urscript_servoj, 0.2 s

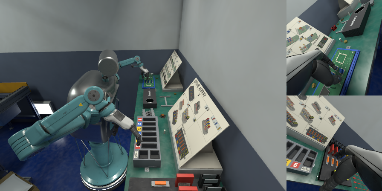R joints 85 119 -22 134 106 -88 47, 339 -419 241, 0 0 -100, 94 -35 0, 96, tips 15 -12 123, 21 106 124, 4 106 125. L joints 128 112 -98 94 109 -77 -46, 385 579 57, -1 0 -100, -88 48 1, 12, tips 15 -28 124, 15 -66 125, 6 -44 74. Torso joints 135. Base. Camera 440 -841 701, -5 86 -52, 100 4 -3
servoj([1.4757, 2.0703, -0.3773, 2.3410, 1.8466, -1.5438, 0.8135]) # right
rq_move(0) # right
set_thumb([0.015, -0.012, 0.123]) # right
set_index([0.021, 0.106, 0.124]) # right
set_middle([0.004, 0.106, 0.125]) # right
servoj([2.2422, 1.9470, -1.7049, 1.6448, 1.9088, -1.3357, -0.8111]) # left
rq_move(223) # left
set_thumb([0.015, -0.028, 0.124]) # left
set_index([0.015, -0.066, 0.125]) # left
set_middle([0.006, -0.044, 0.074]) # left
set_torso([0.135])
set_base([0.000, 0.000, 0.0000])

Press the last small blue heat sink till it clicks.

servoj([2.2224, 2.0184, -1.6796, 1.8022, 1.7426, -1.2210, -0.4555]) # left
rq_move(224) # left
set_index([0.014, -0.066, 0.125]) # left
